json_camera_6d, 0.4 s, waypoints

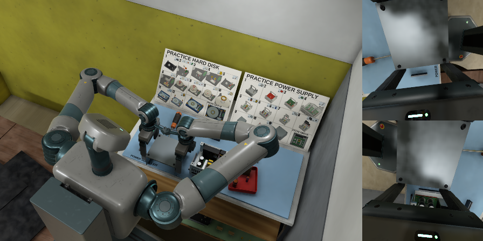R 13 188 1691, -4 63 78, 39 -71 59, 118. L -149 130 1729, -4 63 78, -39 71 -59, 118. Base. Camera 1496, 4 -63 -78
{"right": {"position": [0.013, 0.188, 1.691], "rotation": [-0.921, -0.325, 0.216, 0.389, -0.707, 0.591], "gripper": 0.118}, "left": {"position": [-0.149, 0.130, 1.729], "rotation": [0.919, 0.327, -0.221, -0.393, 0.706, -0.590], "gripper": 0.118}, "base": [0.000, 0.000, 0.000]}

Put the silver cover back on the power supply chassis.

{"right": {"position": [0.007, 0.183, 1.688], "rotation": [-0.920, -0.326, 0.216, 0.389, -0.707, 0.590], "gripper": 0.118}, "left": {"position": [-0.143, 0.129, 1.724], "rotation": [0.918, 0.331, -0.219, -0.395, 0.705, -0.589], "gripper": 0.118}, "base": [0.000, 0.000, 0.000]}
